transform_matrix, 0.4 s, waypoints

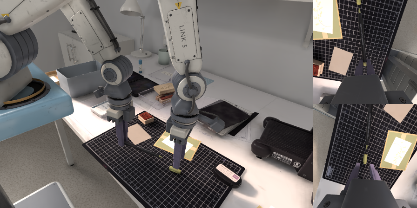R 565 -425 59, 0 0 -100, 94 35 0, 29. L 498 -244 50, 0 0 -100, -94 -35 0, 10. Camera 245 -653 484, 59 61 -53, 73 -69 3
right matrix: -0.347 0.938 0.002 0.565 0.938 0.347 -0.003 -0.425 -0.004 0.001 -1.000 0.059; gripper: 0.029
left matrix: 0.347 -0.938 0.001 0.498 -0.938 -0.347 0.002 -0.244 -0.001 -0.001 -1.000 0.050; gripper: 0.010

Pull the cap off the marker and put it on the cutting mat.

right matrix: -0.346 0.938 0.001 0.573 0.938 0.346 -0.002 -0.448 -0.002 0.000 -1.000 0.116
left matrix: 0.348 -0.937 0.001 0.498 -0.937 -0.348 -0.001 -0.245 0.002 -0.001 -1.000 0.016; gripper: 0.000
